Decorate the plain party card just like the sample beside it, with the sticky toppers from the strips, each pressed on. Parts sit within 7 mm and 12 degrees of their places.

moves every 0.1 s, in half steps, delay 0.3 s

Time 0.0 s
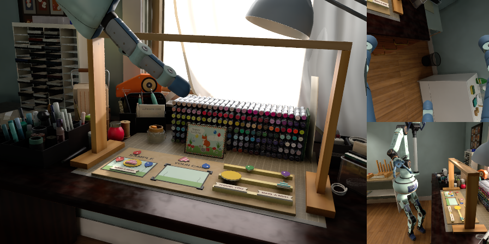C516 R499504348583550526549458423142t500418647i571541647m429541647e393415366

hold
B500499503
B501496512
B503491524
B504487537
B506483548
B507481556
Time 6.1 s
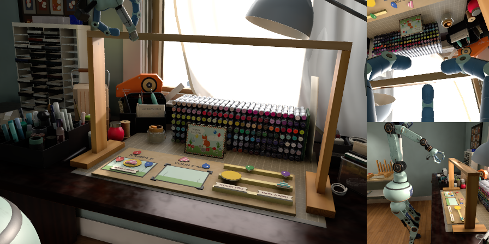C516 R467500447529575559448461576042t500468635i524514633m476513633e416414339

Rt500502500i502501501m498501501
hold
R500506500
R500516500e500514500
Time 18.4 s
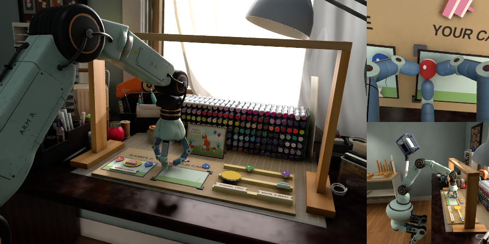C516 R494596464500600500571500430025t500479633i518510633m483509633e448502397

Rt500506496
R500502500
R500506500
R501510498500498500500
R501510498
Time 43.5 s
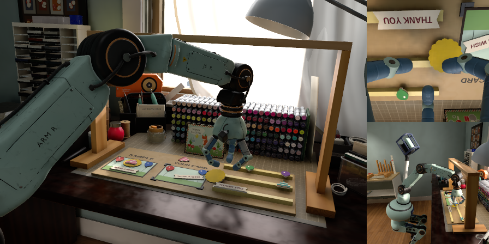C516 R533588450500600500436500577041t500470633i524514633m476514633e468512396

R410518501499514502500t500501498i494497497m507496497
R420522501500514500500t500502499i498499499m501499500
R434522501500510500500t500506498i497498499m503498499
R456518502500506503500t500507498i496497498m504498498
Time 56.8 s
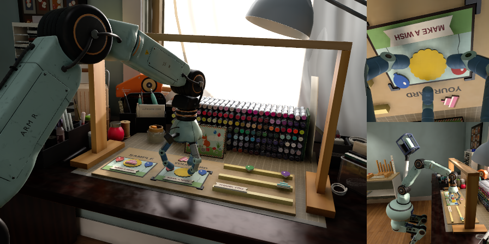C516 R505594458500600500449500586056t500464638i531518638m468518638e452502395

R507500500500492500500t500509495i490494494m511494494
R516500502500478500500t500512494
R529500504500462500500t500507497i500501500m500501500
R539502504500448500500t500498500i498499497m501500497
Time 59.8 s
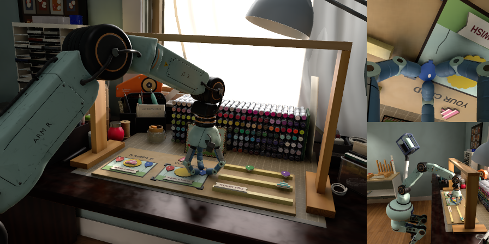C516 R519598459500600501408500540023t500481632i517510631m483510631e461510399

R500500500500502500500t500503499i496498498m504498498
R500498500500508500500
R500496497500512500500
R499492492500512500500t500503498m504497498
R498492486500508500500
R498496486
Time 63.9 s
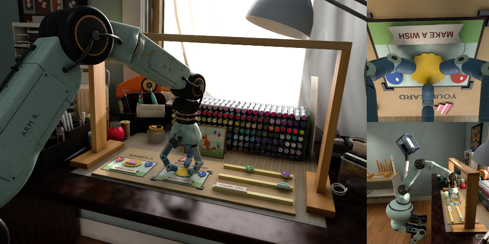C516 R505597458500600500436500576035t500474633i522513633m479513633e453503396

R500516500i501500501m499500501
Rt500500501
hold
Ri502500502m499500502
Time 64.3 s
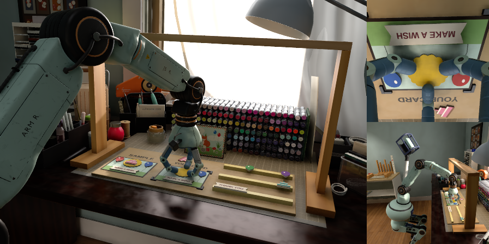C516 R505598458500600500436500576034t500475632i521513631m478513631e453503396

hold
Rt500500502
Rt500497502i505501503m496501503
R499508502500502500500i506502503m495502503
R500500507500508500500t500496502
R502484524499524502500i506503503m495502503
R502470544499542502500i505503502m496502502
R502472561500556500500t500500499i500500499m500500499
R503484570501566498500t500501499i497499498m502500498
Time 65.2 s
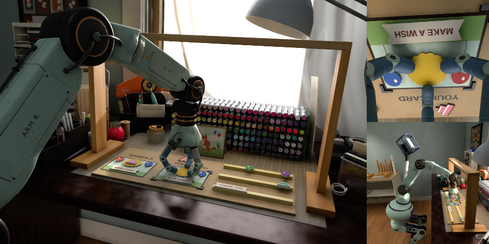C516 R505597459500600500440500580041t500472633i525513633m475514634e453503396

R505500571501568498500m502499498
R505510564500564500500
R503512550502548501500
R502510531503530500500
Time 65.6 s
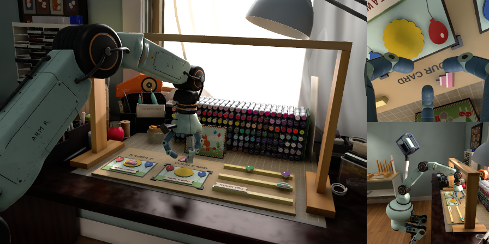C516 R506593473500600500479500598042t500471633i526514633m475514633e455510403

R501504516501516498500
hold
hold
hold
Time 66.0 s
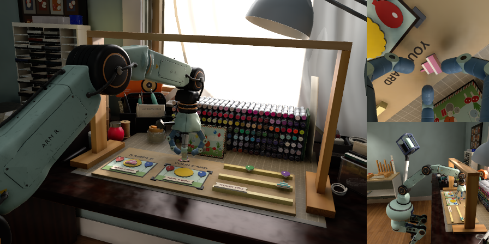C516 R506595482500600500511500599041t500472633i525514633m475514633e459519410

R500510500
R497520500
R497522500
R499518502
R500510500
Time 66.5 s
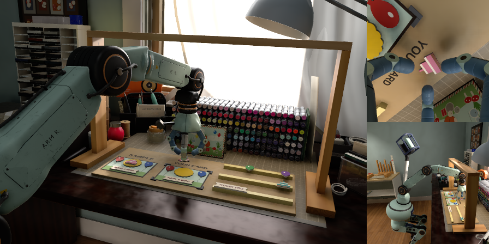C516 R506595482501600500512500599041t500472633i525514633m475514633e459520410

R500504500
hold
hold
R500500500t500512500i490494500m510494500
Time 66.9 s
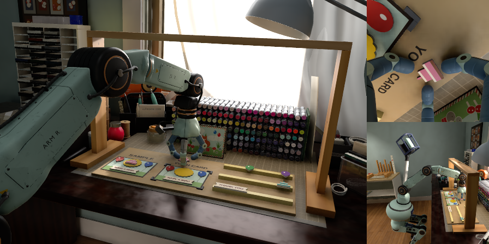C516 R506599482500600500512500599041t500472633i524514632m475514632e459520411

R500496500
Rt500511500i490494500m511494500
Rt500497499i499500499m501500499
Rt500499497i497499497m503499497
Ri496498496m504498496
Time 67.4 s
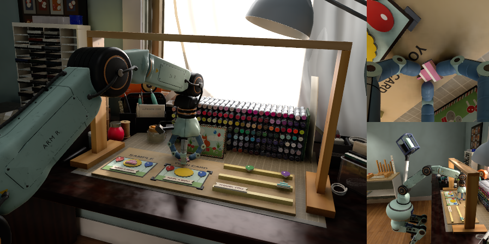C516 R506599482500600500512500599024t500481633i518510633m482510633e459520411

Rt500503499i494497497m506497497
Rt500503499m506497497
Rt500503499i493496496m507496496
Rt500504498i492496495m508496495
R500500500
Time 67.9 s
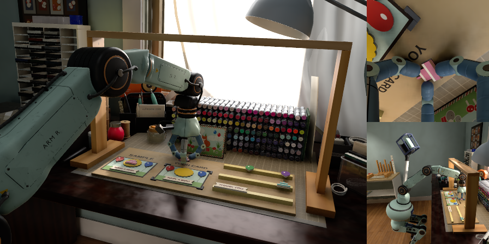C516 R506599482500600500512500599024t500480631i517510632m482510633e459520411

R500496500500498500500
R500490497500496500500
R499482492500484500500
R499480484502466501500
R499480477502448501500
R500484473499438502500
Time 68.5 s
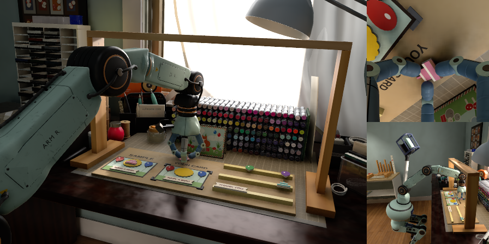C516 R506597482500600500509500600024t500480632i517510632m482509633e459520411

R500486470497432500500
R498492469500430500500
R498494469500430500500
R500498470500430500500
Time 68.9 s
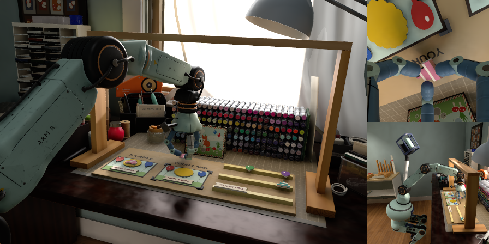C516 R506593477500600500468500595024t500480632i517510632m482509633e457515407

R500500470500430500500
R499500467500432500500
R498502469498432499500
R499506472500430500500
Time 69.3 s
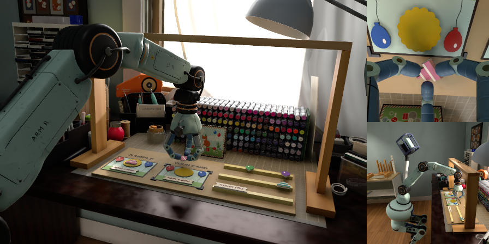C516 R505593470500600500424499565024t500480632i517510632m482509633e456510403

R498510469500430500500
R498510469500434500500
R498508476500446500500
R499506484500462500500
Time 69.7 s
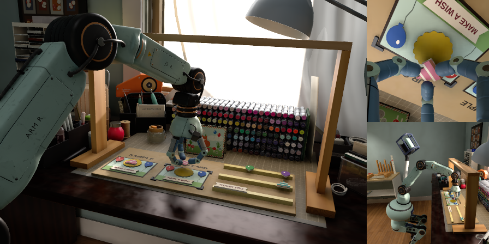C516 R505593463500600500402500518024t500480632i517510632m482509633e454505398

R500504490498478499500
hold
R500500500500498500500
hold
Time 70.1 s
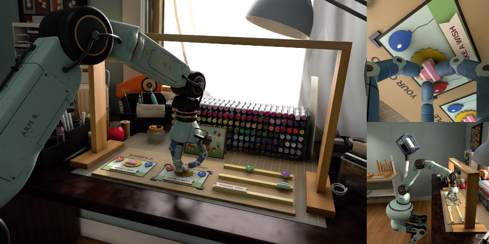C516 R505595458500600501402500482024t500480632i517510632m482509633e452503396

hold
R501504498
R501510498
R501510498
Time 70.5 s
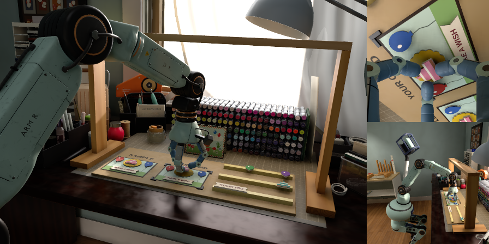C516 R505595458500600500402500480024t500480632i517510632m482509633e452503395

R501508498
hold
hold
hold
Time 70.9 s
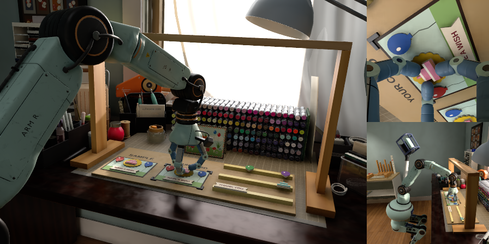C516 R505597458500600500402500480024t500480632i517510632m482509633e453503396

R500502500t500502499i496498498m504498498
Rt500499500i499500500m501500500
R500500500t500498500i502501500m498501500
R500498500t500495500i504502500m496502500
R500492500t500490500i510506500m490506500
R502484501501502498500t500487506i519511513m481511513
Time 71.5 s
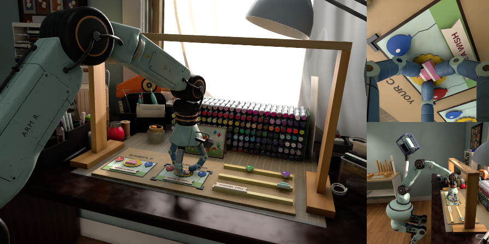C516 R505597458500600500402500480024t500480632i517510633m482509633e453503396

R503474502510512490500t500480514
R506466505521524481500t500482513i511507509m489507509
R507464508533534475500t500488508i507504504m494504504
R510468510540540473500t500495503
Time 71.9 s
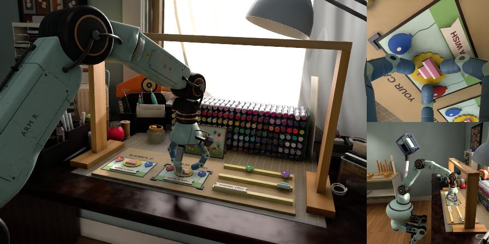C516 R505596458500600500402500481038t500473632i523513633m476513633e452502395

R512470511546538472500
R512474511546530472500m499501500
R508480509539520477500
R505486506529510484500
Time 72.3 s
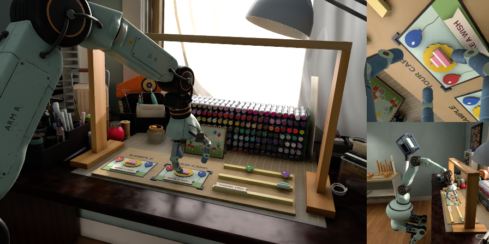C516 R508588460520596521402519507077t500453647i540523646m460523646e444494386

R505492504514504491500
R503498500505500496500
hold
R500500500
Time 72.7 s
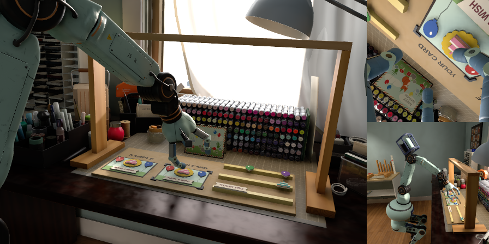C516 R510584462539583540409529529079t500452647i541523647m459523646e437489379

R500502500
R500510500
R500518500
R500518500
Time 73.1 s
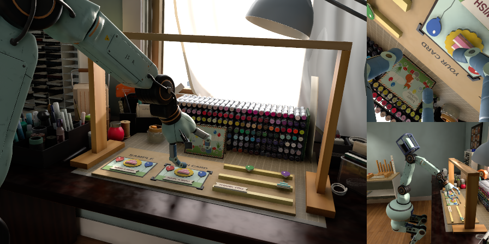C516 R511583462541580544410530531079t500452647i541523647m459523646e436489378

R500516500
R500516500
R500516500
R502514501
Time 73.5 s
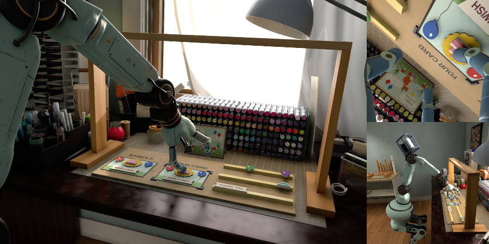C516 R511586462541580544410530531079t500452647i541523647m459523646e437489379

Ri505503501
Ri507505502
Ri508506502
Ri510507502
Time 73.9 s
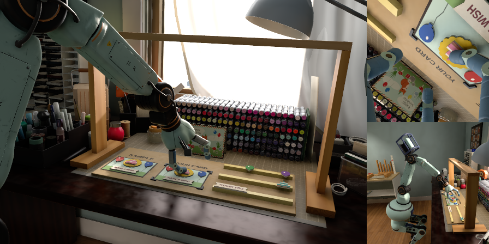C516 R510588462541580543409530530075t500452647i536520645m459523646e438490380

Ri511507502
R502504501i512508502
R502490501i513508502
R498476503i513509502
R478476513500494500500i511507501
R458486526500488500500i501501500
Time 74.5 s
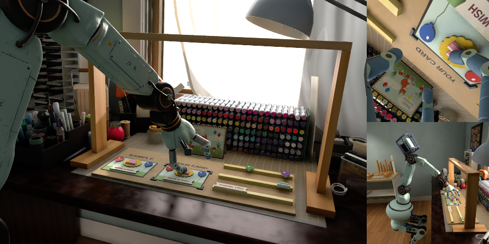C516 R510587462541580543409530530076t500452647i537521646m459523646e438490380

R451500533500484500500i495496499
R452512532500484500500i493495499
R470516520
R488514509
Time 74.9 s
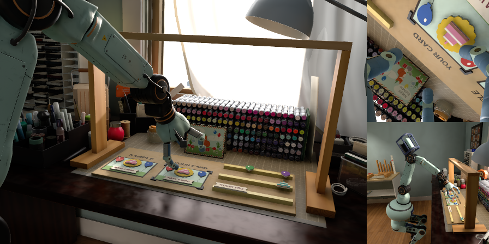C516 R505584466538580545408530525084t500452647i548528648m459523646e436489378

R499512502i498499500
R500514500
R500516500
R500518500500498500500
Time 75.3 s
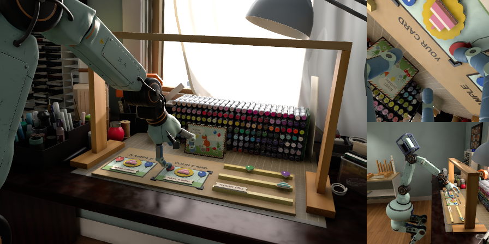C516 R499587470536580547407530520080t500453647i542524647m459524646e436489380

Ri503502500
Ri506504501
R502508501i509505502
Ri510506502
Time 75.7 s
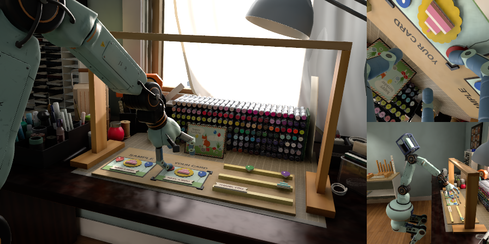C516 R499589470535581548406530519074t500453647i535520645m459524646e436490381

Ri511507502
Ri512508502
Ri514509502
Ri515509502
R503506500i516510502
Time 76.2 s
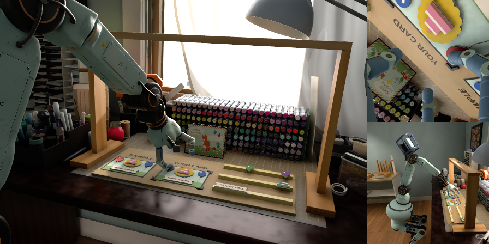C516 R499589470535581548406530519074t500452647i535520645m459524646e436490381

R501492498i517510501
R502478497500502500500i517510501
R508478479500506500500i515509500
R518484456500512500500i506504500
R524490438499516502500i493496500
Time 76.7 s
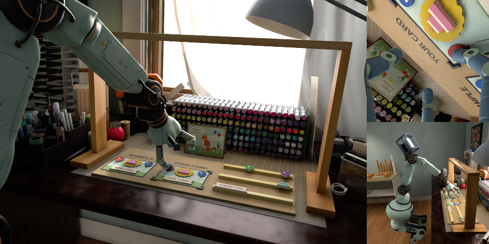C516 R499588470535581548406529519078t500452647i539523647m459524646e436489380

R527498430499518502500i489493499
R526504437499516502500
R521508448497514500500
R513512470497508500500i498499500
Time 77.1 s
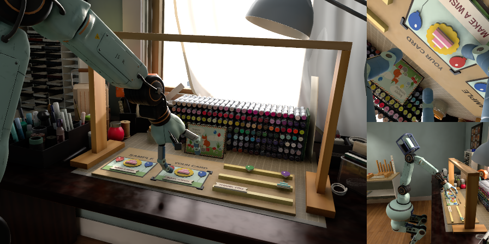C516 R503584459539581544408529528085t500453647i549529647m459524646e434487375

R504514491
R503514500
R500514500
R500516500
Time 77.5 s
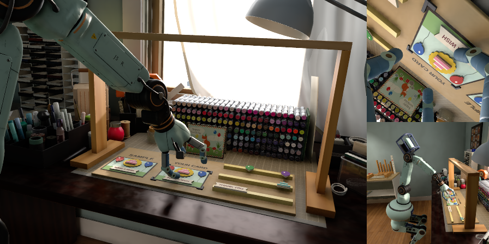C516 R507586450541582540411528535079t500453647i542524646m459524646e432486372

R500518500
hold
R502510501i506504502
Ri509505502
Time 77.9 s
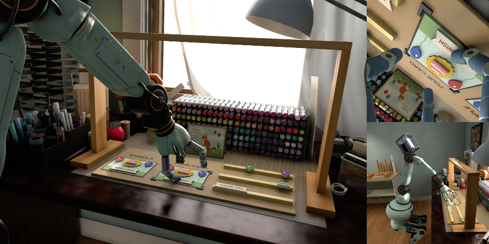C516 R507589450541582539411529535076t500452647i537521645m459524646e433486374

Ri510506503
Ri512507503
Ri513508503
Ri514508502
Ri515509502
Ri516510502
R502498501i517510502
R502480501i518511501
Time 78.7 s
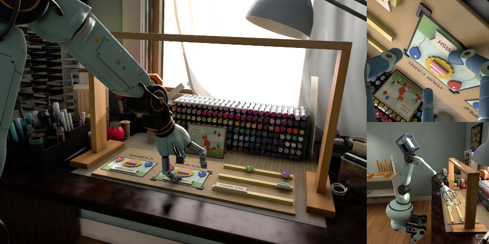C516 R507589450541582539411528534074t500452647i535520646m459524646e433487374

R514474508501502498500i517510500
R531480518502504497500i511507499
R547490530504504495500i495497500
R560494537505504496500i489494500
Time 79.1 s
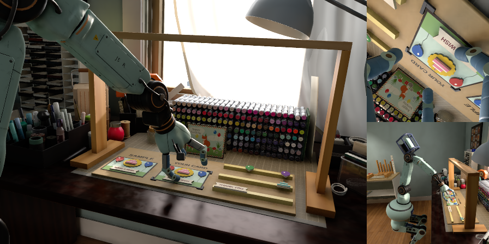C516 R507586451541582539411528535084t500452647i547527648m459524646e433486373

R558500536505502496500i489493500
R550506530504502495500
R530510520
R511512508
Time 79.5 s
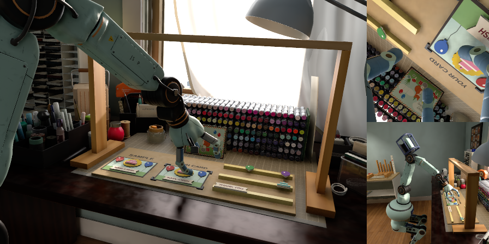C516 R518584457544580540412529538082t500453647i545526647m459524646e437489378

R502512501
R498514499
R500516500
R500516500
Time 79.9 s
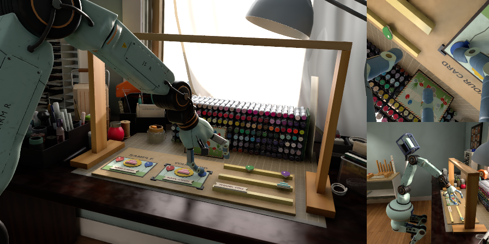C516 R524586461546579540413531539079t500453647i542524647m459524646e442492383

R500516500i502502500
Ri505504501
Ri507505501
Ri509506502
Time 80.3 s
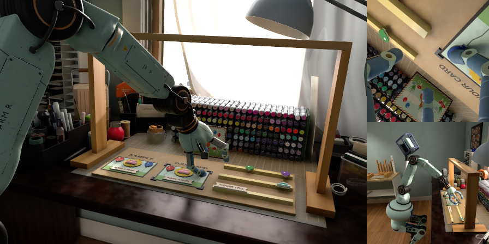C516 R524588461546579540413531539075t500453647i536520646m459524646e443492383

Ri510507502
Ri512508502
Ri513509502
Ri514510502
R500498500i515510501
R500484500i516511501
R498474496501500498500
R493472490i510507500
